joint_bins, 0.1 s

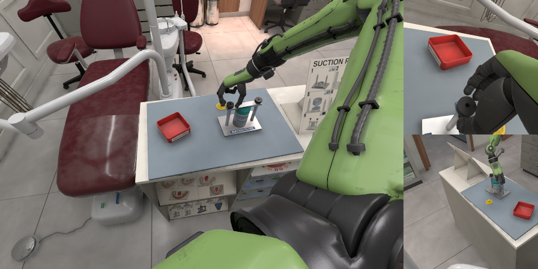R joints -46 123 88 37 99, 477 -385 151, -15 12 -98, 77 64 -4, 35, tips 15 22 124, 24 72 125, 6 72 125, -10 40 66. Torso joints 681. Base. Camera 113 -38 627, 50 -30 -81, -52 -86 0

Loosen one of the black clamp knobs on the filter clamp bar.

128 128 128 128 128 88 128 130 128 128 126 128 128 126 128 128 128 128 128 128 128 128
